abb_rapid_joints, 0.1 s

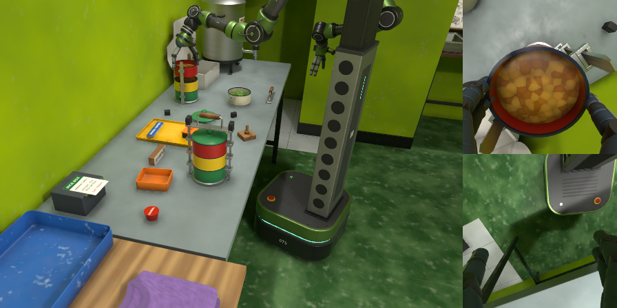R joints 1 -49 126 -41 -79 -83, 147 -293 913, 0 0 -100, 0 100 0, 126, tips 0 -75 146, 12 74 147, -12 74 147. L joints 1 23 77 -38 -85 -112, 630 294 993, 0 1 -100, 34 94 1, 112, tips 0 64 147, 12 -65 148, -12 -65 148. Torso joints 781. Base. Camera -547 1665 1566, 46 -72 -52, -83 -56 3
T_ROB_R: MoveAbsJ [1.5,-49.2,126.2,-40.9,-79.2,-82.7], vmax, fine, tool0;
T_ROB_R: g_MoveTo 126.1;
T_ROB_R: Set_thumb [0.0,-75.3,145.5];
T_ROB_R: Set_index [11.5,74.1,146.5];
T_ROB_R: Set_middle [-11.5,74.3,146.7];
T_ROB_L: MoveAbsJ [0.5,23.0,77.3,-37.7,-85.2,-112.0], vmax, fine, tool0;
T_ROB_L: g_MoveTo 111.9;
T_ROB_L: Set_thumb [0.0,63.7,146.7];
T_ROB_L: Set_index [11.5,-65.3,147.6];
T_ROB_L: Set_middle [-11.5,-65.5,147.5];
Set_torso [781.3];
Set_base [0.0,0.0,0.0];

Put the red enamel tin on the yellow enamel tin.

T_ROB_R: MoveAbsJ [1.6,-49.2,126.2,-40.9,-79.1,-82.7], vmax, fine, tool0;
T_ROB_R: Set_thumb [0.0,-75.2,145.5];
T_ROB_R: Set_index [11.5,73.2,146.8];
T_ROB_R: Set_middle [-11.5,74.2,146.8];
T_ROB_L: MoveAbsJ [0.5,22.6,73.8,-37.9,-82.1,-109.6], vmax, fine, tool0;
T_ROB_L: g_MoveTo 97.4;
T_ROB_L: Set_thumb [0.0,33.6,148.7];
T_ROB_L: Set_index [11.5,-38.3,150.6];
T_ROB_L: Set_middle [-11.5,-39.0,150.5];
